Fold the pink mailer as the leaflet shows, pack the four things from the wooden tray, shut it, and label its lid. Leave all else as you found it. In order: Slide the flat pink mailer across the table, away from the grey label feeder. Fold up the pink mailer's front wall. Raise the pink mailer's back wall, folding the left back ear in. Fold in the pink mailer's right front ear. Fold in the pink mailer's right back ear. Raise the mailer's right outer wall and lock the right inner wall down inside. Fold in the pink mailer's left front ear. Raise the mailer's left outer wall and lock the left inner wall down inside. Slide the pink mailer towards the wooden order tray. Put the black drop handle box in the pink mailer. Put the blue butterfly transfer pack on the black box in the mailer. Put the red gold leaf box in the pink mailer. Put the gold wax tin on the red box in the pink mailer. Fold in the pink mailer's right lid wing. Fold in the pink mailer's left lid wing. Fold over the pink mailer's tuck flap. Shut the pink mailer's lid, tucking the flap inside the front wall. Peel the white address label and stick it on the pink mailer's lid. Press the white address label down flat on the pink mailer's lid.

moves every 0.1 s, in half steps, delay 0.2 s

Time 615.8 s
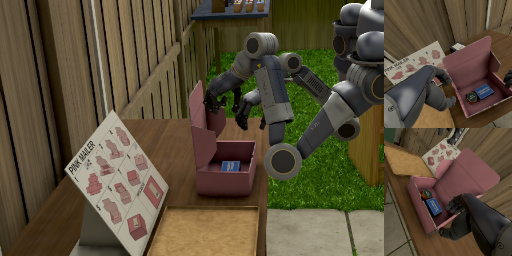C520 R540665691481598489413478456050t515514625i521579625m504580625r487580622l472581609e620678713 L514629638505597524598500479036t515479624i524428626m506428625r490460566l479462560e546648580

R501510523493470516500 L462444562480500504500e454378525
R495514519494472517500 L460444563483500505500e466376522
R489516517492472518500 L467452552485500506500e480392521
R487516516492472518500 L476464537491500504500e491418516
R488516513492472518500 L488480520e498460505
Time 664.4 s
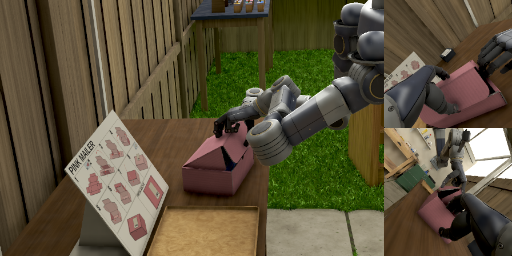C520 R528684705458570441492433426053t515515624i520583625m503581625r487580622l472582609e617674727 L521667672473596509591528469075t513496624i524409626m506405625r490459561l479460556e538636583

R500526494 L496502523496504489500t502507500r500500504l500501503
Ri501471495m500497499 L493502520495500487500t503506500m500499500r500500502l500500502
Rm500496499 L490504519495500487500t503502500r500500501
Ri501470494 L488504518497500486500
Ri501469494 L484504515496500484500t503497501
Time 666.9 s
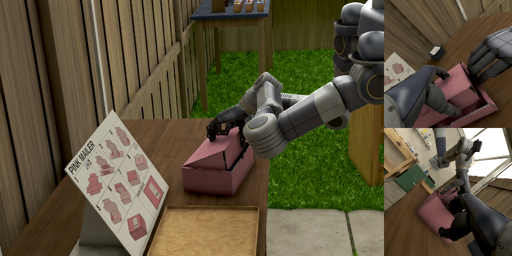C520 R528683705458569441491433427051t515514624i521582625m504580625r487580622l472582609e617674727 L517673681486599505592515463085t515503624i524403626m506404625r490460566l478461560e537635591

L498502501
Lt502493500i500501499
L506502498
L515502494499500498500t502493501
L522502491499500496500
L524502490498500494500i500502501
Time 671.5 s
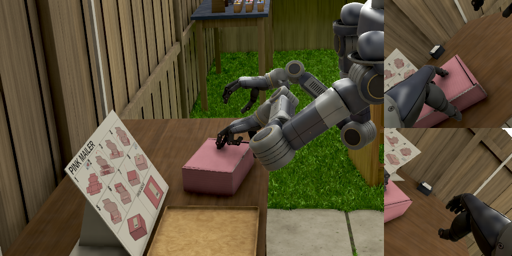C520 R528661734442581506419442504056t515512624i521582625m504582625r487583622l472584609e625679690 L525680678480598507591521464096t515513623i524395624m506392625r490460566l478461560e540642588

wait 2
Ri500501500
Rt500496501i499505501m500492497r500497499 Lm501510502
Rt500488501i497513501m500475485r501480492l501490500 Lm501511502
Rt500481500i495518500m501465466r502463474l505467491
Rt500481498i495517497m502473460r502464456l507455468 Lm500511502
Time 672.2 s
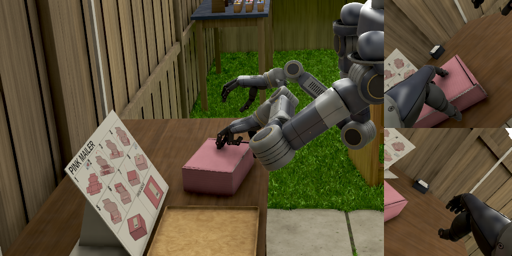C520 R527660735443582509419442508057t515511624i521584626m504581625r487582621l472584609e625679691 L525680678480598507591521463096t515513623i524395624m506392625r490460566l478461560e540642588

Rm502486467r503478458l504468455 L504514499
Rl503488465 Lm500511502
Rm500499492r500499492l500500482 Lm500512502
Rm500500497r500500498
Rr500500498l500501497
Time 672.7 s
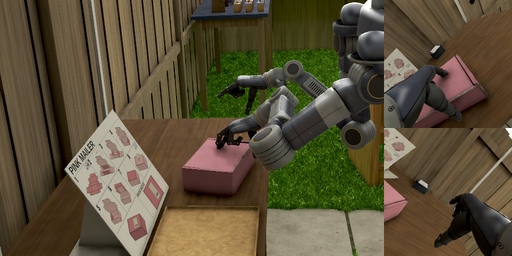C520 R527660735443582509419442508071t515489623i515605624m506544577r490540572l478538566e625679691 L525680678480598507591521463096t515513623i524395624m507393625r490460566l478461560e540642588

hold
Rr500500498l501500499
R495500498t500504501i500491502r500501497 L504510499m500512502
R460502486500498500500t500511502i500482502 L504492499e493488503
R423502472499496498500t500511501 L504472499t500499500i500501500m500507501e489482504
R408502467500494500500t500513500i500488500e484494629 L501454497t500494502i500503501m500501500r500500499e489478504
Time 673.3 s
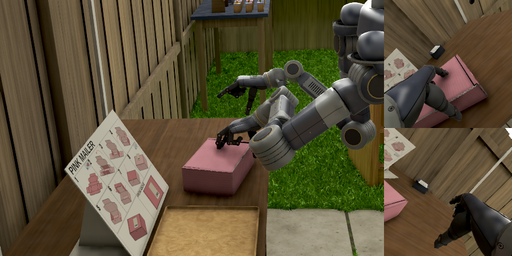C520 R527661735443582509419442508070t515489623i515603624m506544575r490540568l479539560e625679691 L525680678481598507591521463096t515513623i524395624m507393625r490460566l478461560e540642588

R407502466501494502500t500510500i500490500 L497446493499502498500t500496502i500504501m500501499r500500499e488476498
R407502466500496500500t500511500i500489500 L491458482499512498500t500489501i500509500m500510499r500501500e495478470
R406500462500494500500t500512500i500489500 L482476471499524498500t500489500r500500501e502480439
R404500463501494502500t500510500i500493500 L478482466499530498500t500489500i500506499m500511500
R404500463501496502500t500510500i500494500 L479484463497532499500t500489500i500507499m500512500
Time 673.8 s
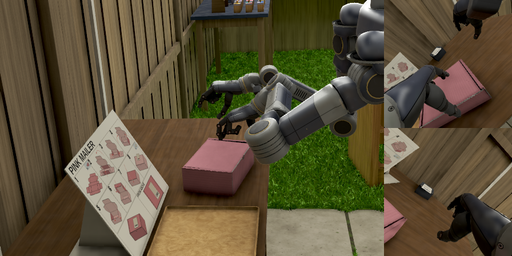C520 R503662727444583506417444504040t515507625i515580626m506544575r490540566l479539560e618676721 L524670677484599506590517460088t515506624i523402627m507404626r490460566l478461559e538636586

R404500464501496502500t500509500 L478484466497532499500t500488500i500510500m500512500
R407500466499494503500t501507499i501489498m500500499r500500499l500500499 L479488468499532498500t500488500i500510500m500512500
R407502466499494503500t500501500i500499500m500501500l500501500 L477490468499532498500t500490500i500511500m500512500
R405502466501496502500t500505499i500494499m500500499 L475492469499530498500t500490500i500511500m500512500e514470447
R404500464501496502500t499501500i499504500m500500501 L472496468499530498500t500491500i500512500m500512500e513468456
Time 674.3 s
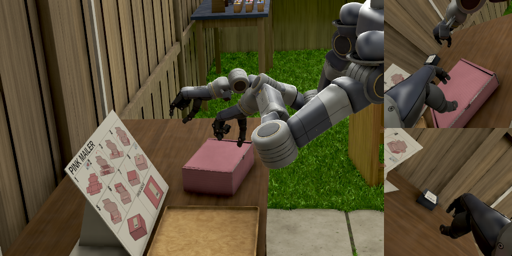C520 R476663717444583503417444500020t515522624i516569625m506543574r490540566l479539560e596666733 L518666668488599509574515435053t515487625i523417626m507422625r490460567l478461559e541631567

R409500465498496501500 L470498469497532499500t500490500i500513500m500506500e513472461
R423500472498496501500l500499500 L471500470498532501500t500490500i500507500m500504500e512476470
R443500480501496502500 L472500472500532500500t500496500i500507500e510480477
R470498488t500499500 L473500470499532498500t500495500
R492500497 L473500470497530499500t500495499i500505499m500503499r500500499
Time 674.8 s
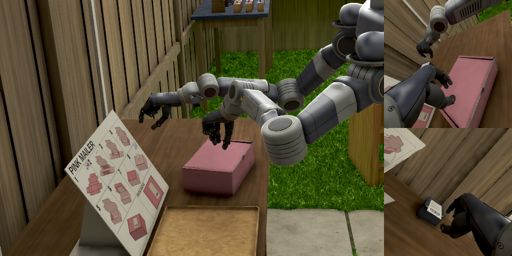C520 R451664709444583500417444496018t515524624i515570625m506544575r490540566l479539560e575654731 L510665659492599510552513415022t515473625i523434626m507437626r490460567l478461559e544623555

Rr500500501 L472500472497532499500t500498500i500501500m500501500
L472500472497532499500
L472502472497532499500t500501500i500499500m500499500
L472502472497532499500
R502498499 L472500472499532498500e486502520
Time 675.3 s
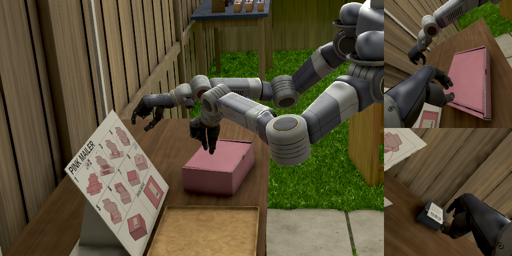C520 R447664707443582500418443495019t515523624i515570625m506544575r490540566l479539560e571651730 L501666651496599510525511404015t515468624i523438626m507439625r490460566l478461559e546623553

L471500470500532500500
L471500470498532501500
L474500472497530499500
L476498477498526501500
L483500483498520501500
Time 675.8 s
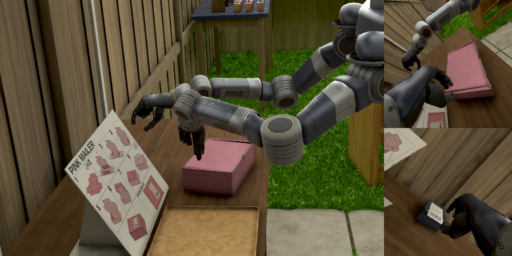C520 R446664707443582500418443495019t515523624i515570625m506544575r490540566l479539560e571652730 L493666643501600510496510401015t515468624i523438625m507438625r490460566l478461559e543624558

L492500490498512501500
hold
hold
hold
hold
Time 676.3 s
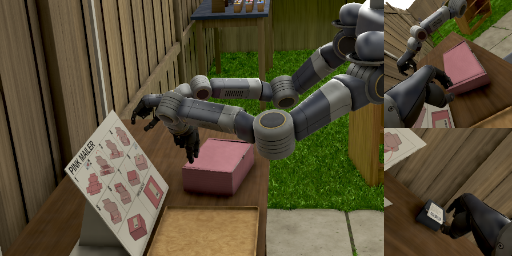C520 R446664707443582500418443495019t515523624i515570625m506544575r490540566l479539560e571652730 L489666639502600509480509402015t515468624i523438625m507438625r490460566l478461559e539623563

hold
L503500501
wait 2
L504498500
hold
R500504500
R494528502499500509500
R488554503498500516500
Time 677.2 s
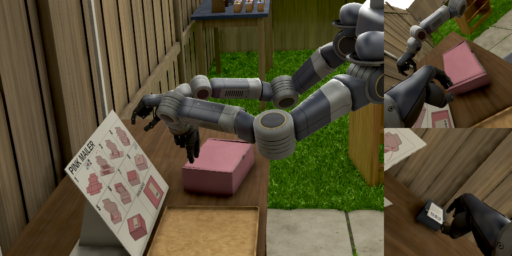C520 R446664707443582500418443495019t515523624i515570625m506544575r490540566l479539560e571652730 L489666639502600508480509402015t515468624i523438625m507438625r490460566l478461559e540623563

R485568500499500520500
R480564499499500520500
R467554498501498513500
R456540498
R458518497
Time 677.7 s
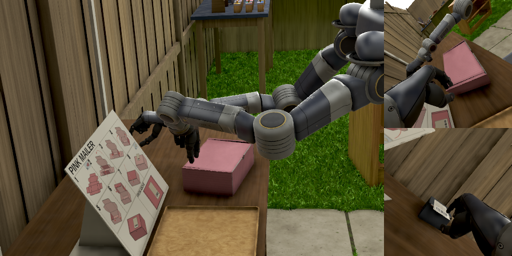C520 R441679707432573499427432496019t515523624i515570625m506544575r490540566l479539560e573657722 L489666640502600508480509402015t515468624i523438625m507438625r490460566l478461559e540623563

R467506498
R472498500 L503498501
R476496499
R487496499i500500501
hold
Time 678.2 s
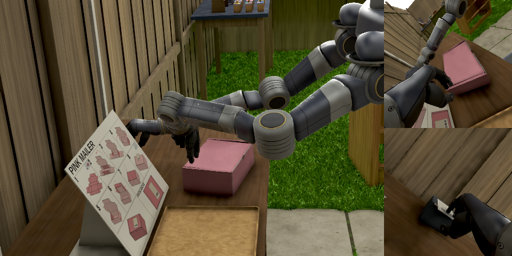C520 R430683707431573499428431495019t515523624i515570625m506544575r490540566l479539560e561647713 L489666640502600508480509402015t515468624i523438625m507438625r490460566l478461559e540623563

R505498502
Rt500504500
hold
Rt500504500
Rt500504500
hold
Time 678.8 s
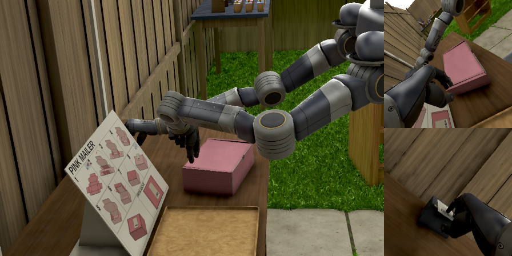C520 R428683707431573499428431495017t515526624i515571626m506544575r490540566l479539560e557641710 L489666640502600508480509402015t515468624i523438625m507438625r490460566l478461559e540623563

Rt500503500
Rt500503500
Rt500503500
Rt500503500
Rt500503500
Rt500503500
Rt500503500
Rt500503500
Rt500503500
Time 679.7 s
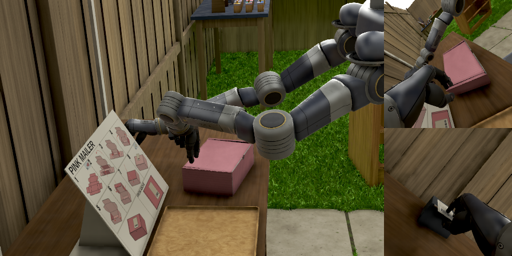C520 R428683707431573499427431495007t515535624i515571626m506544575r490540566l479539560e557641710 L489666640502600508480509402015t515468624i523438625m507438625r490460566l478461559e539623563

Rt500503500
Rt500503500
Rt500503500
Rt500503500
Rt500503500
Ri500498499
Rt500502499i500493499m500500499r500500499l500501499
Rt500504498i501491498m500500497r500500497l501501498
Rl501500497
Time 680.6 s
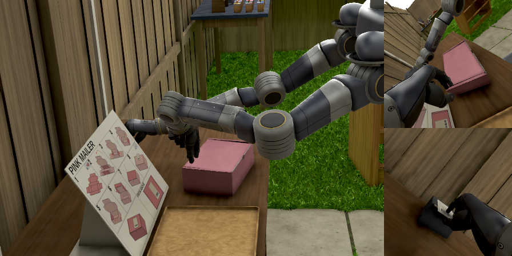C520 R428683707431573499427431495000t516542624i515570625m506544575r490540566l479539560e557641710 L489666640502600508480509402015t515468624i523438625m507438625r490460566l478461559e539623563

Rt500504498i501492498m500500497r500500497l501500497
Rt500503499m500500497r500500497
Rm500500497l500501498
Rm500500497r500501498
Rl500501499
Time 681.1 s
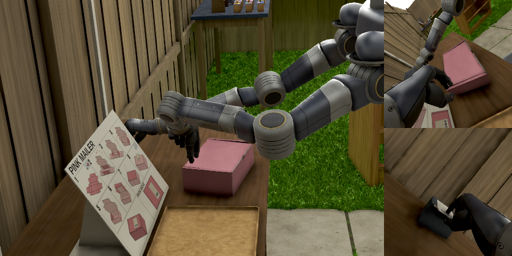C520 R428682707431572499428431495000t516545622i515568625m506544570r490540562l479539556e557641710 L489666640502600508480509402015t515468624i523438625m507438625r490460566l478461559e539623563

Rr500501499
Rr500501499l500500499
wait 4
R507498502
R516488502
R527476502
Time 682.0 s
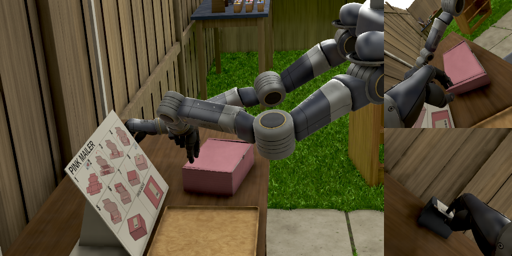C520 R428682707431572499428431495000t515545623i515567625m506544568r490542560l478540554e557641710 L489666640502600508480509402015t515468624i523438625m507438625r490460566l478461559e539623563

R535470501
R539460500499500503500t500502499i500496499m500501499r500500499
R542456498t500503499m500501498l500501499
R542452497t501504498i501495499m500501498r500501498l500501498
R538450494m500500497r500501498
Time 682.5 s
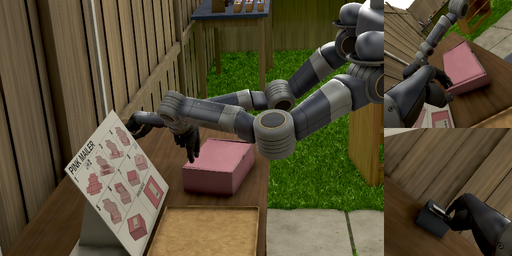C520 R436675707431572499428431496000t516547622i516561624m507544567r490542559l478540554e566652718 L489666640502600508480509402015t515468624i523438625m507438625r490460566l478461559e540623563

R535448491r499501498l500501498
R532446489t500503499m500500498r499501498
R527450492
R521462494
R514478497i500496499
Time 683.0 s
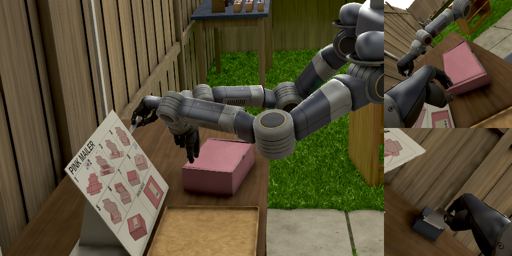C520 R445661705431572499428431496000t516548621i517560623m507544563r490543557l478542551e574656726 L489666640502600508480509402015t515468624i523438625m507438625r490460566l478461559e539623563

hold
Rt500504499
hold
hold
hold
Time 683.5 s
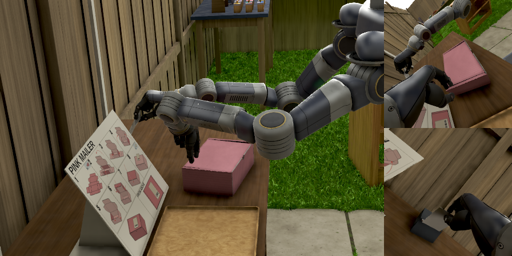C520 R447658704431572499428431495000t516548622i516560624m507545563r490543556l478542551e575657727 L489666640502600508480509402015t515468624i523438625m507438625r490460566l478461559e539623563

Ri501495499
R503496501
hold
Rt500505498
R502498499t501505498i500495498
